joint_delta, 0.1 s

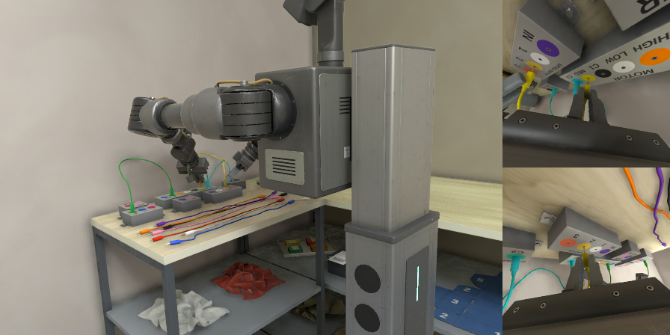R joints 95 35 -116 98 -22 -7 98, 640 -116 75, 43 56 -71, -79 61 0, 10. L joints 90 9 -109 66 -27 1 100, 722 -39 77, 43 -56 -71, 80 61 0, 10. Torso joints 669. Base. Camera -517 761 380, 74 -64 -18, -66 -75 -5

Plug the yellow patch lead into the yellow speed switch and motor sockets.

R495499500497503499495490 L495499499496502500497490 B500500500
